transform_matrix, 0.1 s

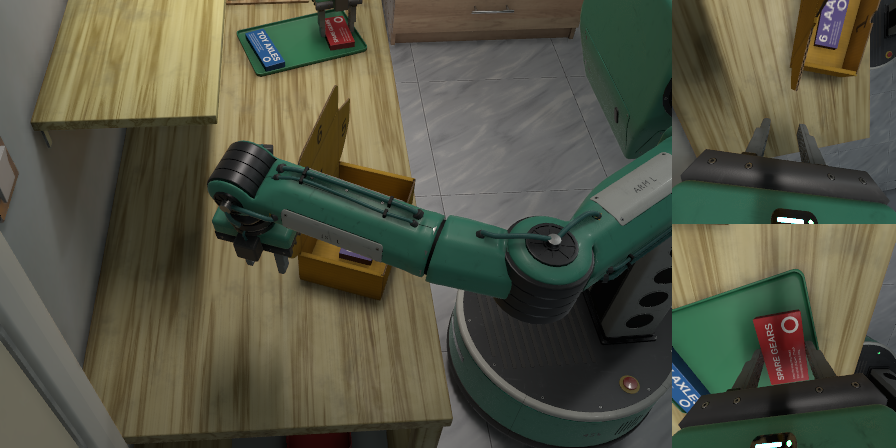R 561 -515 25, 0 0 -100, -98 -18 0, 60. L 734 286 197, -7 -11 -99, -92 39 2, 40. Base. Camera 686 908 1048, -6 -63 -78, -100 8 0
right matrix: 0.180 -0.984 -0.002 0.561 -0.984 -0.180 -0.002 -0.515 0.002 0.002 -1.000 0.025; gripper: 0.060
left matrix: -0.383 -0.921 -0.070 0.734 -0.915 0.389 -0.110 0.286 0.128 0.022 -0.991 0.197; gripper: 0.040
base: 0.000 0.000 0.000

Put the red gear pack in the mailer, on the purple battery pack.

right matrix: 0.167 -0.986 -0.003 0.560 -0.986 -0.167 -0.001 -0.509 0.001 0.003 -1.000 0.051; gripper: 0.059
left matrix: -0.383 -0.921 -0.070 0.734 -0.915 0.389 -0.109 0.286 0.128 0.022 -0.992 0.197
